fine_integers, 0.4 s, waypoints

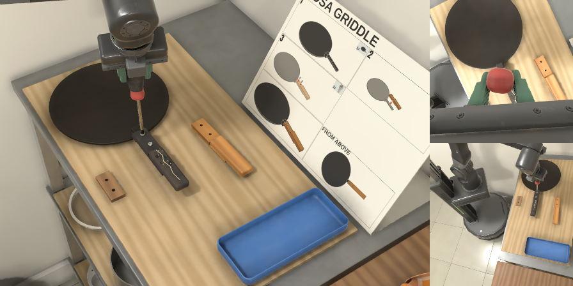R 482 -291 215, 30 28 -91, 69 -73 0, 33. Camera -215 -880 996, 58 35 -73, 52 -86 0
48245,-29077,21486,-27281,-10832,-5819,3284

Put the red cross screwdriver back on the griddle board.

48022,-29330,22934,-27327,-10973,-5441,2325
